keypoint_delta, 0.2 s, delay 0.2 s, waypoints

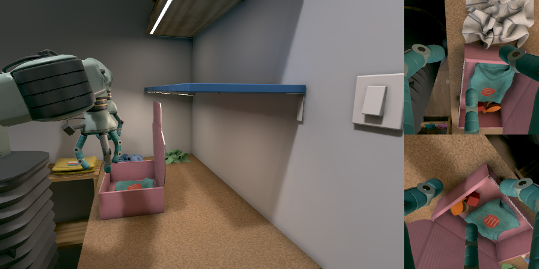R -275 203 682, 5 100 4, -56 0 83, 74, tips 0 -46 147, 39 23 147, -38 22 146. L -397 191 1063, 6 100 0, 61 -4 79, 71, tips 0 44 146, 38 -22 146, -37 -22 146. Base. Camera 385, 0 17 99, 100 -1 0

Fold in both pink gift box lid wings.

R499492475536493534503501492t500502500i498499500m502499499 L491495515527491488515503512t500500500i500500500m498500500 B500500500
